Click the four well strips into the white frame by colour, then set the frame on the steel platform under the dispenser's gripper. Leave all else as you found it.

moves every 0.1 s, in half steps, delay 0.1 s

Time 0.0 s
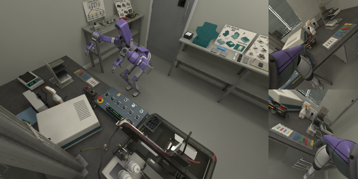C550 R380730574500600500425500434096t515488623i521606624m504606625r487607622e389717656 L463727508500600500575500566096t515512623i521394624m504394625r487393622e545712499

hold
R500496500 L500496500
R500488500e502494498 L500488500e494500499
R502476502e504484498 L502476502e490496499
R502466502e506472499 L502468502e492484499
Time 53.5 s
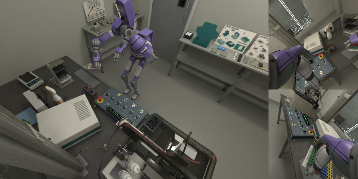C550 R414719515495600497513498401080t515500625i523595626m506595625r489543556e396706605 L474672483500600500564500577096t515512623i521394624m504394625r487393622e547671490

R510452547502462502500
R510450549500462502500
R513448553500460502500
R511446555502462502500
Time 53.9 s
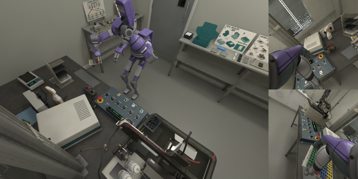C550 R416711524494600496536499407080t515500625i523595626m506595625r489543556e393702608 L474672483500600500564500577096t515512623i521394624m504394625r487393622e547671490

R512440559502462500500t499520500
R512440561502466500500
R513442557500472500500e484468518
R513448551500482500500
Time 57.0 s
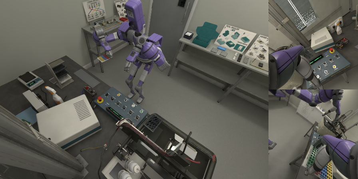C550 R446690512494600495569500428080t515500625i523595626m506595625r489543556e412691578 L502672453500600500561500579096t515512623i521394624m504394625r487393622e576671460

B510541507
B510541507
B509541507
B509541506
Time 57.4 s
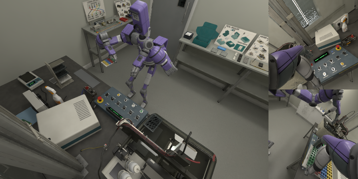C550 R459690497495600495571500429080t515500625i523595626m506595625r489543556e423691562 L516672438500600500559500580096t515512623i521394624m504394625r487393622e590671448

B510541506
B510541506
B510541507
B509541507
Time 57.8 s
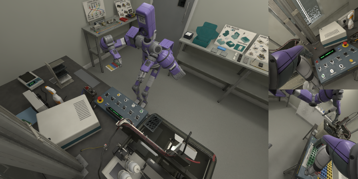C550 R471690482495600495572500430080t515500625i523595626m506595625r489543556e435691546 L529672424500600500558500582096t515512623i521394624m504394625r487393622e603671435

B509540507
B509538506
B509537506
B509537506
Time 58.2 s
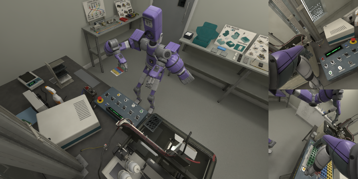C550 R484690468495600495573500432080t515500625i523595626m506595625r489543556e446691532 L543672411500600500556500583096t515512623i521394624m504394625r487393622e617671424

B508535505
B508532505
B507531505
B507528505
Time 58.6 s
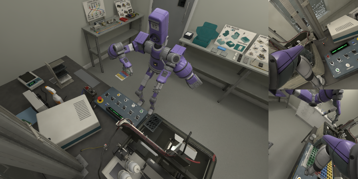C550 R494690457495600495574500433080t515500625i523595626m506595625r489543556e454691522 L554672401500600500555500583096t515512623i521394624m504394625r487393622e626671416

B506527504
B506524504
B505522503
B505519503
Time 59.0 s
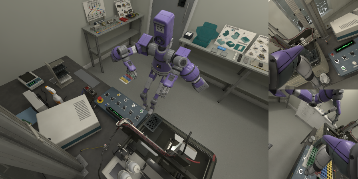C550 R504690446495600495575500434080t515500625i523595626m506595625r489543556e464691510 L565672392500600500554500584096t515512623i521394624m504394625r487393622e637671407

B504516503
B503513502
B502511502
B502508501
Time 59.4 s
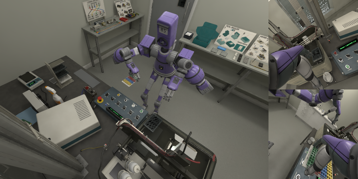C550 R509690441495600495575500434080t515500625i523595626m506595625r489543556e468691505 L570672387500600500553500585096t515512623i521394624m504394625r487393622e642671403

B501504501
B501502500
B501502500
B502504500
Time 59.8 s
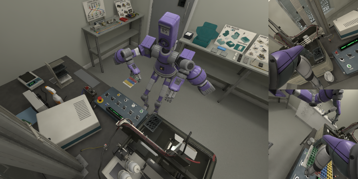C550 R510690440495600495576500435080t515500625i523595626m506595625r489543556e469691504 L572672386500600500553500585096t515512623i521394624m504394625r487393622e643671402

B502507501
B503511501
B505514502
B506517502
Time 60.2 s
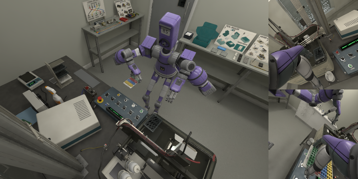C550 R513690437495600495576500435080t515500625i523595626m506595625r489543556e472691500 L574672383500600500553500585096t515512623i521394624m504394625r487393622e646671398

B507519502
B507521502
B508524503
B509526504
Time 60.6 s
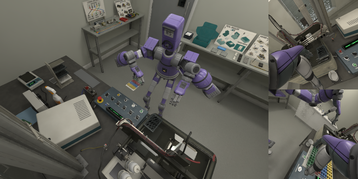C550 R518690430495600495576500435080t515500625i523595626m506595625r489543556e478691492 L580672376500600500553500585096t515512623i521394624m504394625r487393622e653671392

B510529504
B511531504
B511533504
B512535504
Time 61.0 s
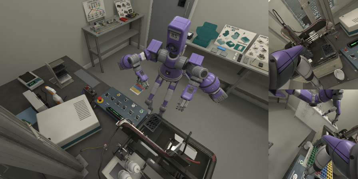C550 R526690420495600495577500436080t515500625i523595626m506595625r489543556e484691483 L589672367500600500552500586096t515512623i521394624m504394625r487393622e660671385

B513537504
B513538504
B513539505
B513539505
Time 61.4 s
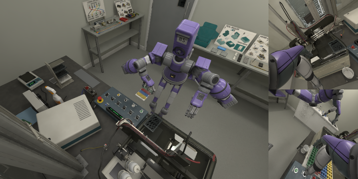C550 R538690407495600495578500437080t515500625i523595626m506595625r489543556e494691470 L601672355500600500551500586096t515512623i521394624m504394625r487393622e671671373

B514541505
B514541505
B515542505
B515541505
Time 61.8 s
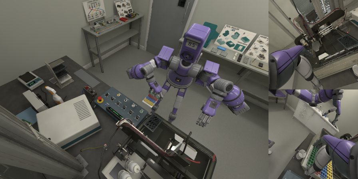C550 R552690390495600494579500438080t515500625i523595626m506595625r489543556e509691451 L616672339500600500549500587096t515512623i521394624m504394625r487393622e688671357

B514541505
B514541505
B514541504
B514540504
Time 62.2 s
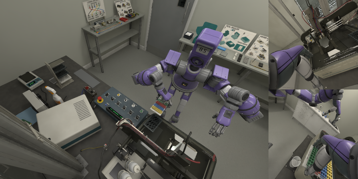C550 R564690378495600494579500439080t515500625i523595626m506595625r489543556e519691439 L628672327500600500548500588096t515512623i521394624m504394625r487393622e699671348

B513539505
B513538505
B513537504
B512535504
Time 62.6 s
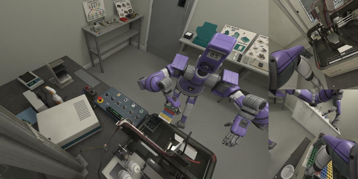C550 R577690364495600494580500440080t515500625i523595626m506595625r489543556e531691425 L642672314500600500547500588096t515512623i521394624m504394625r487393622e712671336

B511532504
B510530504
B510529503
B509527503
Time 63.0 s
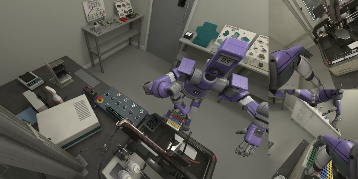C550 R589690351495600494581500441080t515500625i523595626m506595625r489543556e543691410 L655672302500600500546500589096t515512623i521394624m504394625r487393622e726671324

B509525503
B508522503
B507519502
B505517502
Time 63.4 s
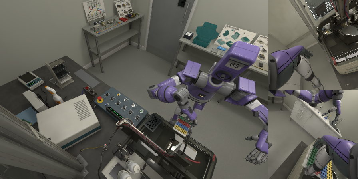C550 R597690343495600494581500442080t515500625i523595626m506595625r489543556e550691402 L663672294500600500545500589096t515512623i521394624m504394625r487393622e733671317

Rt499520500m501490500 B504514502
B504511502
B503508501
B502505500
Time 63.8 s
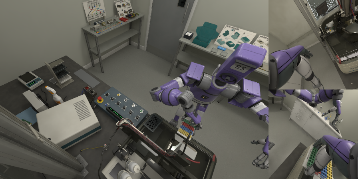C550 R602690338495600494582500442080t514500625i523595626m507596625r489543556e554691398 L668672291500600500545500590096t515512623i521394624m504394625r487393622e738671313

hold
hold
Rt502520501
hold
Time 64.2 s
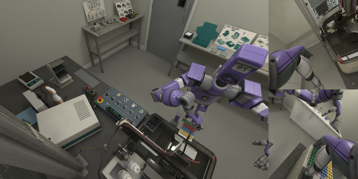C550 R602690338495600494582500442080t514500625i523595626m507596625r489543556e554691397 L668672290500600500545500589096t515512623i521394624m504394625r487393622e738671313

hold
hold
hold
R503500496500502500500 L484502502500502500500e496492499
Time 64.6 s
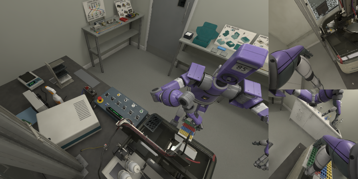C550 R602690338495600494582500442080t515500625i523595626m507595625r489543556e554691397 L668672290500600500545500589096t515512623i521394624m504394625r487393622e738671313

R507502489498504500500 L468504502500506500500e492482497
R508502487498504500500 L458504501498518502500e496482499
R508504487498504502500 L458504501497528504500e500490500
R510502487498504502500 L464502503495534507500e504502501
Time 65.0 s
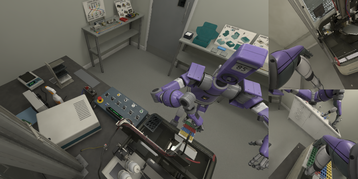C550 R603691335495600494580500440080t515500625i523595626m507595625r489543556e555692396 L661672290499600499555502584096t515512623i521394624m504394625r487393622e737668313

R510502487498504500500 L468504504495534507500e500510500
Rt502520501m499490500 L470504504497534506500e502514500
L472504502497534506500
L474502501497534506500
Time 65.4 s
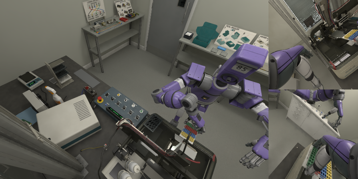C550 R605691333495600493579500439080t516500625i523595626m507595626r489543556e556692394 L654673291494600497573507568096t515512623i521394624m504394625r487393622e736670313

L474504501495536507500e492524497
L474502501495534507500e485524496
L474504501497534506500
L472504502497534504500
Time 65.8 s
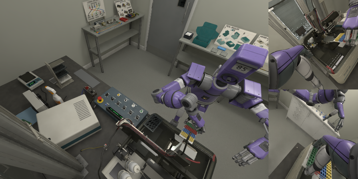C550 R605691333495600493579500439080t516500625i523595626m506595626r489543556e556692395 L649673291489599496586512550096t515512623i521394624m504394625r487393622e735674312

L468506502497534504500
L464502503495534507500
L460504503497532506500
L462504501498522502500
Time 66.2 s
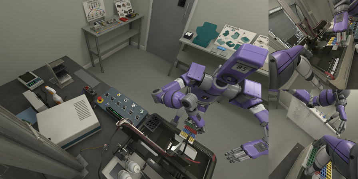C550 R605691334495600493579500439080t516500625i523595626m506595626r489543556e556692395 L641674292484599496596517524096t515512623i521394624m504394625r487393622e729677310

L464504501498510500500
L478502501
hold
L500500500
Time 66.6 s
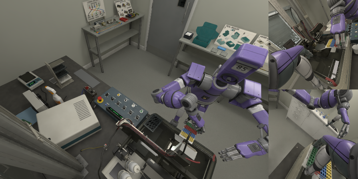C550 R605691334495600493579500439080t516500625i523595626m506595626r489543556e556692395 L636675292483599496597517519096t515512623i521394624m504394625r487393622e724677309

hold
Rt500520500
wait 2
R491506489
R481512476498500502500
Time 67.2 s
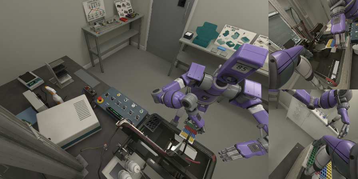C550 R604691333495600493579500439080t516500625i523595626m506595626r489543556e556692395 L636675292483599496597517520096t515512623i521394624m504394625r487393622e724677309

R473518465 L500500500
R469518462496500502500
R466518458496500502500
R464516458
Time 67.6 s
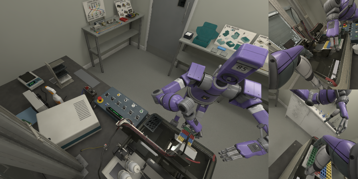C550 R598695325493599491579500439080t516500625i523595626m506595626r489543556e557693394 L636675292483599496597517520096t515512623i521394624m504394625r487393622e725677309

R464512456
R464508454
R466504454
R466504456498500502500t499520500
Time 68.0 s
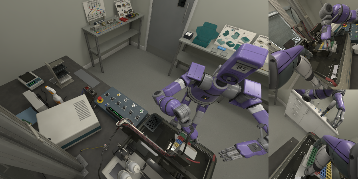C550 R590697316493599491579500439080t516500625i523595626m506595626r489543556e559692390 L636675292483599496597517520096t515512623i521394624m504394625r487393622e725677309

R469504462
R476504471
R488506485
R497506494t500515501i500492501m500492500
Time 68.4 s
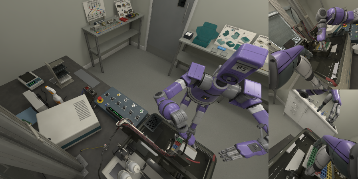C550 R585698310493599491579500439080t515500625i523595626m506595626r489543556e560690387 L636675292483599496597517520096t515512623i521394624m504394625r487393622e725677309

R500504500500500500500t500505500i500497500m500497500
Rt500499500i500501500m500501500
Rt500499500i500502500
Rt500499500i500502500m500502500
Rt500498500i500502500m500503500
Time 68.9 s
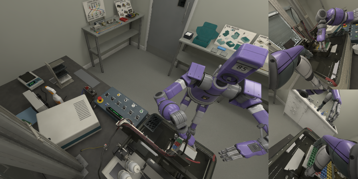C550 R585699309493599491579500439085t514497624i523598626m506598626r489543556e560690387 L636675292483599496597517520096t515512623i521394624m504394625r487393622e725677309

Rt500495500i500504500m500505500r500499502
Ri500503500r500499505
Rt501497500r501497506
Rt501499500r501498506
Ri500501500r500499505
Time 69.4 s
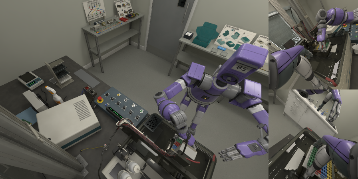C550 R585699310493599491579500439094t515492624i524601626m506602626r490541561e560690387 L636675292483599496597517520096t515512623i521394624m504394625r487393622e725677309

hold
Rr500500502
Rt500499500
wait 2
R507500509
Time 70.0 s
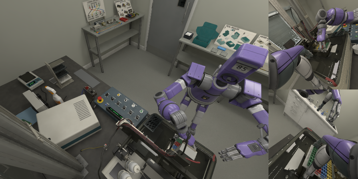C550 R585699310493599491579500439096t515491624i524602626m506602626r490540566e560690387 L636675292483599496597517520096t515512623i521394624m504394625r487393622e725677309

R514500518
R522500527
R526498531
R524498529
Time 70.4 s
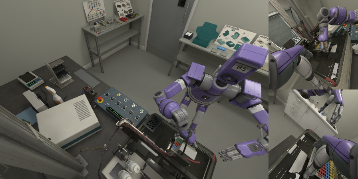C550 R589699314492599491579500439096t515491624i524602626m506602626r490540566e559692389 L636675292483599496597517520096t515512623i521394624m504394625r487393622e725677309

R517498522t500503501i500500499m500498500
R510500513500496500500t500509501i500494500m500493500
R505500505500494502500t500512500i500491499m500489499
R502500500500492502500m500489500
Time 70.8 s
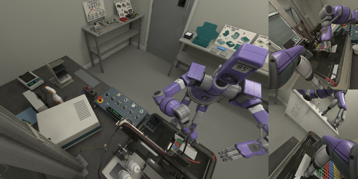C550 R592698318492599490580501440084t515498625i523596627m506597626r490540566e558693391 L636675292483599496597517520096t515512623i521394624m504394625r487393622e725677309

R500500500498492502500t500508499i500492499m500495500
R500500500498492502500t500504500m500495500
R500500500498492502500i500498500m500499500
Rt500509500i500496500m500494499r500500499
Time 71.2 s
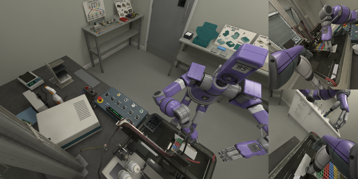C550 R592698318491599489584502445066t515507625i523587625m506588625r490540566e559693390 L636675292483599496597517520096t515512623i521394624m504394625r487393622e725677309

Rt500501500i500499500m500499500r500500501
Rt500508500i500494500m500495500r500500499
Rt500497500i501500500m500500501r500500501
R498500498i500501500
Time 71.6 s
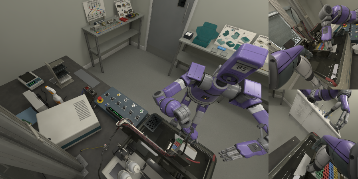C550 R592698318491599489584502446056t515513625i523583625m506584625r490540565e559693390 L636675292483599496597517520096t515512623i521394624m504394625r487393622e725677309

R493500491
R486500482i500501500
R481500474
R476500471
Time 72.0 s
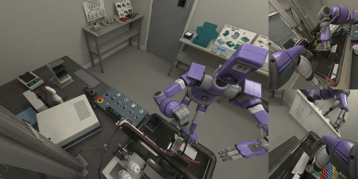C550 R590698315491599489584502446061t515509625i524585625m506585626r490540566e559692389 L636675292483599496597517520096t515512623i521394624m504394625r487393622e725677309

R474500469500500500500
R476500469
R478500473
R481500476500500500500
